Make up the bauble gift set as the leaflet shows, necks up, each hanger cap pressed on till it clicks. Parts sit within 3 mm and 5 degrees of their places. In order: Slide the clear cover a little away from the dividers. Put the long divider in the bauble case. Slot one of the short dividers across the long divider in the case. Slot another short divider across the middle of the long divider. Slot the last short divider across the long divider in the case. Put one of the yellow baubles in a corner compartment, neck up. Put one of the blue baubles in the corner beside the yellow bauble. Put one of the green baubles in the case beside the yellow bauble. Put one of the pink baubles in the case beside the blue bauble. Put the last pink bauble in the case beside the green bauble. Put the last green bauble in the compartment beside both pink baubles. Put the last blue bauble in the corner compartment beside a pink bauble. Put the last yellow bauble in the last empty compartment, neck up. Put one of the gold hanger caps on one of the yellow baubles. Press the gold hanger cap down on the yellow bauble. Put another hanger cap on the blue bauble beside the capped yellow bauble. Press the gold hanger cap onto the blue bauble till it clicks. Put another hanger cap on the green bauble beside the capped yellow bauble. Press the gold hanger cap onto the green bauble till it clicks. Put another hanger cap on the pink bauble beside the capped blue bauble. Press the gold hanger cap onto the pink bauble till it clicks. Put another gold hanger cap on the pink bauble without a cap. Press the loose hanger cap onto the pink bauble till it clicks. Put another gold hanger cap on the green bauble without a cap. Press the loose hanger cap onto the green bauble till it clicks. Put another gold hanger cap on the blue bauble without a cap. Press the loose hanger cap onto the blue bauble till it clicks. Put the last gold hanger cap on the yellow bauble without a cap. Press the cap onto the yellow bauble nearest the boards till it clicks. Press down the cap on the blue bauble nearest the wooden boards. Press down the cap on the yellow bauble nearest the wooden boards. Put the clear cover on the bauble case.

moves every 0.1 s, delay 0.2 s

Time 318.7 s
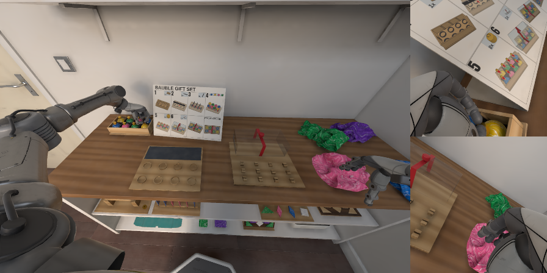C543 R621603308500600500524500597104t509490633i525612635m506613635r489613631e649524208 L404626421501600501426501433000t518458621i520439623m507453577r489456568e377562320 E514542

Lt501489497m500500497r500500497
L499509499t500489498m500500497r500499497
Lt501489497m500500497r500499497
L499508499t501489497m500500497r500499497
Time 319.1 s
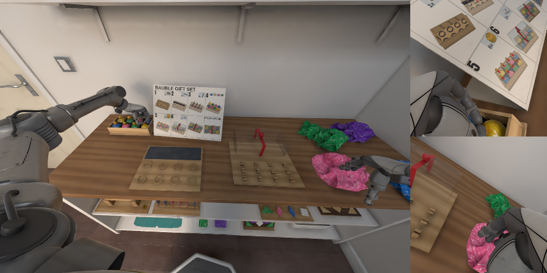C542 R622603308500600500524500597104t509490633i525612635m506613635r489613631e649525208 L404626421501600501426501433000t518458621i520439622m507453573r489456565e377562320 E514542

L500504499t501490497m500500497
L500501499t501492498i501507498
L499500499t500497499i500502499m500500501r500500501
Lt500501500i500499500m500500502
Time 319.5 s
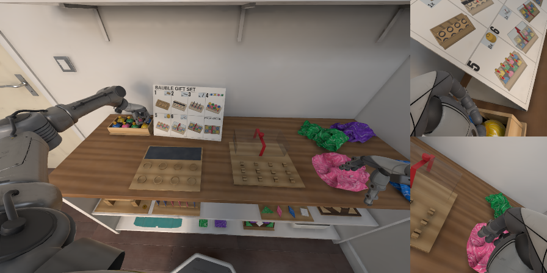C543 R622603308500600500524500597104t509490633i525612635m506613635r489613631e649525208 L404626421501600501426501433000t518458621i520439622m507453569r489455562e377562320 E514542

L500500498
Lt500501500i500499500
L500499499t500501500i500499500
L500497499t500504500i500497500e502496502
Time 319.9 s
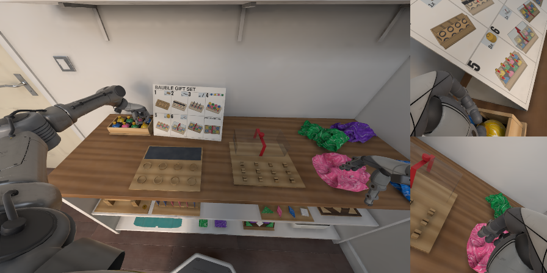C543 R622603308500600500524500597104t509490633i525612635m506613635r489613631e649524207 L404626420501600500426501433000t518459621i520438622m507453571r489455563e377562319 E514542

L500491499500499500500t499509500i499492500m500500503r500501503
L499485499500497500500t499504501i499497501m500500505r500501505
L493484500500491500500t499505501i499496501m500500507r500501506
L487485503500486500500t499504501i499497501r500500505
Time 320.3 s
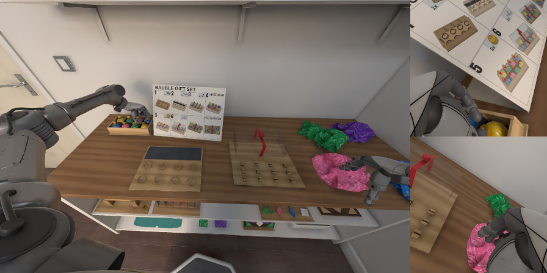C543 R622603307500600500524500597104t509490633i525612635m506613635r489613631e649524207 L404624420500600500427501432005t517465621i519433622m507453573r489456564e376560319 E514542

L481489505500483500500i499496501m499500504
L476493506500481500500r500500502
L473496508501481500500
L471497508501481500500t500501500
